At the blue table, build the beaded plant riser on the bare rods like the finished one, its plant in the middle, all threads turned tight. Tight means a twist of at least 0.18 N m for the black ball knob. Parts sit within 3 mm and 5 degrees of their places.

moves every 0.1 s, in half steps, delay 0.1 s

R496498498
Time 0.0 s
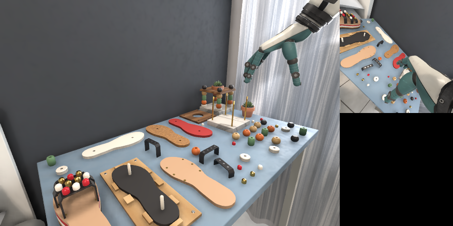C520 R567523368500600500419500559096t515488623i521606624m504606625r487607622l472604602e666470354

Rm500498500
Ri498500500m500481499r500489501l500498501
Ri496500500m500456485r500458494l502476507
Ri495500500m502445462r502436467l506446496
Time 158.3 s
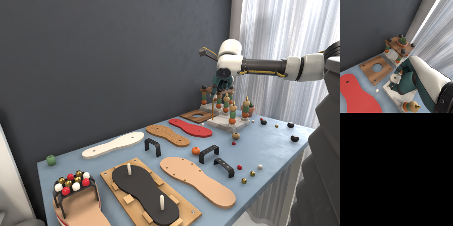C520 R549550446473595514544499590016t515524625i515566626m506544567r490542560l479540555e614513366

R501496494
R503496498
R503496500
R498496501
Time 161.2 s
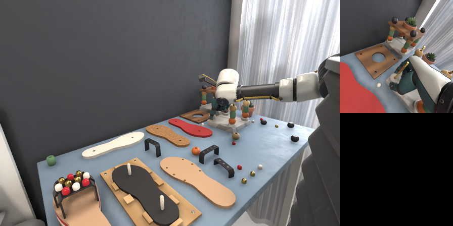C520 R549576446474595514544499590016t516524624i515566625m506544567r490542560l479540554e606521358

R499502498t500507499i501491498m500500499r500500499
Rt501504500i501494499
Rm500500501r499500500
Rt501505499r500500501
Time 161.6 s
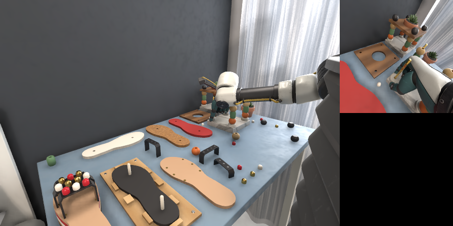C520 R549578446473595514544499590016t516524625i515566626m507544566r490542559l478541554e605521357

Rt500502499i500496499m500500501
R499496498t499500500i500499500m500500499r501500500
R499484498t500498500i500502500r500500499
R499468498t500496500i500504500
R500442497t500490500i500512500m500500502r500499501l500499501
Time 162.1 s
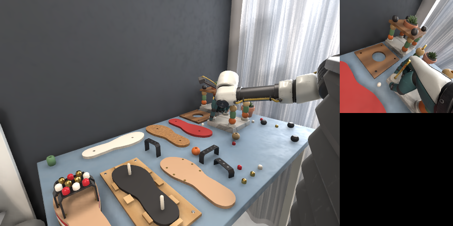C520 R549576446473595515544499590018t516523625i515568626m507544566r490542559l479541554e605521357

R500416497t500486500i500517500m500500505r500499504l500498503
R500398500t499490500m500500506r500499505l500499504
R499392498m500500505r500499504l500499504
R498404494499498498500i500502500m500500503l500500502
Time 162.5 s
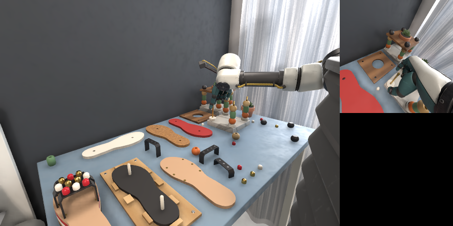C520 R549559446473595515544498590039t515510625i515584626m507544571r490540563l478539557e611517362

R495422489500492500500m500500502r500500502l501500502
R489448478500478500500
R482472461500462500500
R474486447500450500500
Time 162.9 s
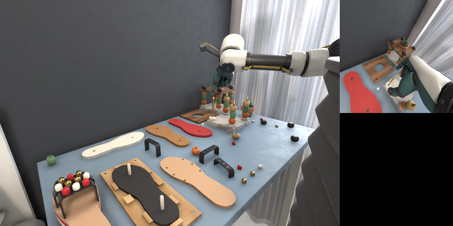C520 R548546444473595513538498593040t515509625i515585626m507544574r490540565l479539559e618510368

R470492438498442501500
R467494435498436501500
R466494433498434501500
R465494432498434501500
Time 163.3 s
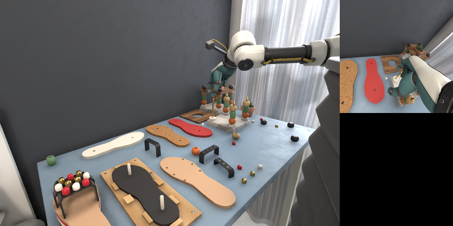C520 R541544430470595499493499600040t515509625i515585626m507544574r490540566l479539559e630501371

R463494433500434500500
R463498433500432500500
R462502434498434501500
R462508434498434501500
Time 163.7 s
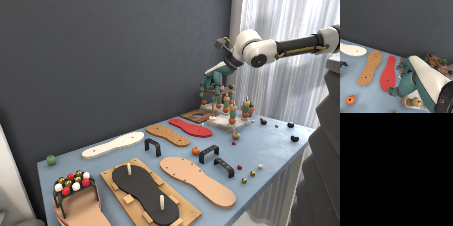C520 R535544416474595485449499586040t515509625i515585626m507544574r490540566l479539559e637490375

R462518434498434501500
R463530433500434500500
R462544431500432500500
R462556431500432500500
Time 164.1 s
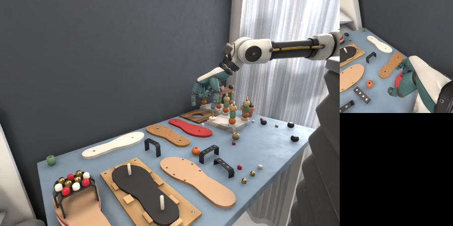C520 R528549401483595474415500553040t515509625i515585626m507544574r490540566l479539559e633497372

R462566431500434500500
R463570433500436500500
R465568439500442500500
R473558453500456500500
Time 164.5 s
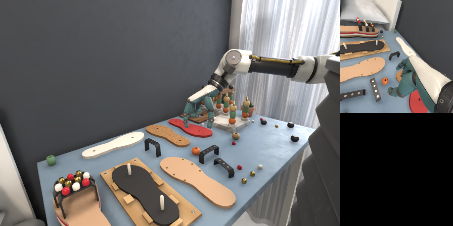C520 R522563388496595469401500511040t515509625i515585626m507544574r490540566l479539559e619515362

R484546472500474500500
R496530488502488499500
R500512497
R502502499
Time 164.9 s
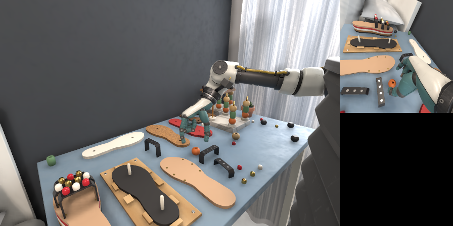C520 R519572382502595469400500493040t515509625i515585626m507544574r490540566l479539559e607522356

hold
hold
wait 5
R501512502t500504500i500497500
R502526503
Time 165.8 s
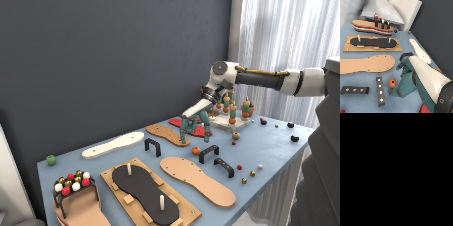C520 R519573382502595469400500494040t515509625i515585626m507544574r490540566l479539559e607522355

R500532503
R500532503t500503500i500496500
R500528500t500503500
R502524499t500503500i500495500
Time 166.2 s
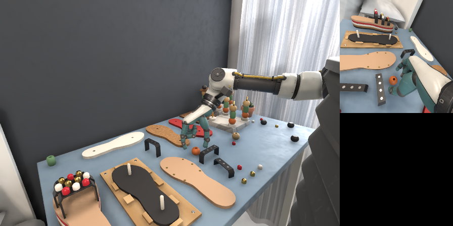C520 R520579383502595469400500494034t515513625i515581626m507544574r490540566l479539559e605523354

R499514498t500504500i500494500
R499504498t500504500i500494500
Rt500504500i500493500
Rt500504500i500493500
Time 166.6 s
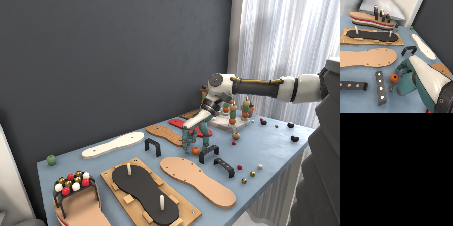C520 R520583384502595469400500494027t515518625i515575626m507544574r490540566l479539559e604524353

Rt500504500i500493500
Rt500505500i500492500
Rt500505500i500492500
Rt500505500i501492500
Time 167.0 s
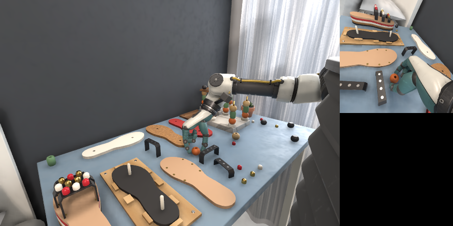C520 R520583384502595469400500494019t515522625i515567626m507544574r490540566l479539559e604524353

Rt501503499i501495498
Rt501508498i501492497m500500499r500500499l500500499
Rt501512497i501489496m500500497r500500497l500500497
hold
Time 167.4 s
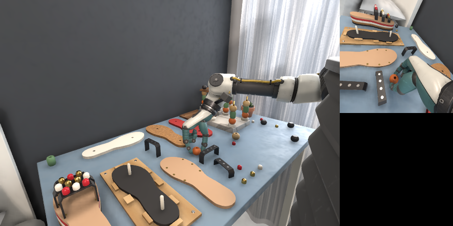C520 R520583384502595469400500494015t515523625i515562626m507544574r490540565l479539559e604524353

Ri502490497m500500497r500500497
Rm500500497r500500497l501501498
R499494498m500500497l501501498
R499478498m500500497r499500497l500501498
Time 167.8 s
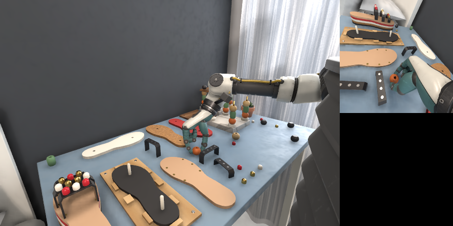C520 R520583384502595469400500494014t515524624i516562626m507544570r491540562l479540556e604524353

R501458502
R508438514500504500500m500500497r500501497l500500498
R515424531500508500500
R524414547500510500500t502511498m500500497r500501498l500501498
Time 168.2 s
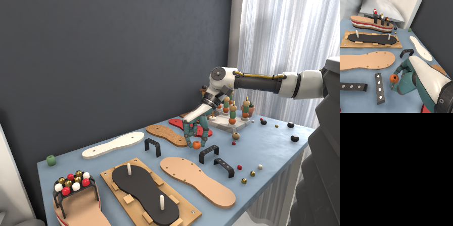C520 R520576385502595469400500495014t515524624i516562626m507544567r490540559l479541554e607522356

R531410559498512501500
R531410566498514501500
R532412568500516500500i501490497m500501498r500501499l500501499
R536422573500518500500
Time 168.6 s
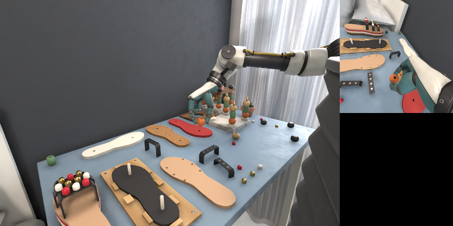C520 R526558397499595469400500503014t515524624i516562625m507544564r490541557l478542552e618508370

R540434582500520500500
R544454591500522500500
R546470597500522500500
R549486601500522500500
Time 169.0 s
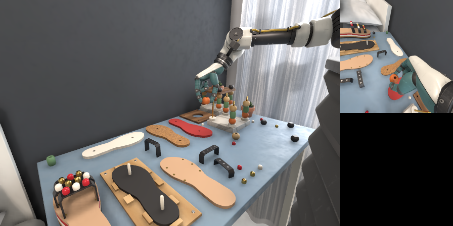C520 R534545414495595470401500517015t515524624i515562625m507545562r490542556l478542551e627487383

R549494601500522500500
R550496602500524500500
R548496596500522500500
R541498584502520499500
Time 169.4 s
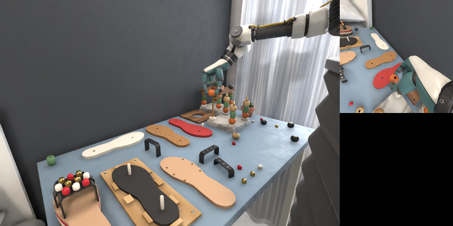C520 R543543436489595470406499533015t515524624i515562625m507545562r490542556l478542551e626481386

R534500570502516499500
R522506543502510499500
R511510522502506499500
R504508505
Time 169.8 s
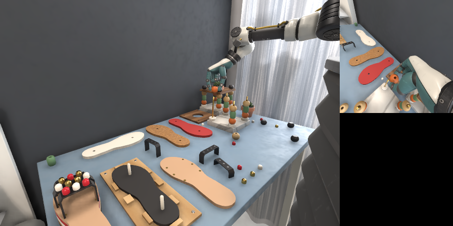C520 R550544451486595472410500543015t515524624i515562625m507545562r490542556l478542551e620484387

hold
hold
hold
hold
hold
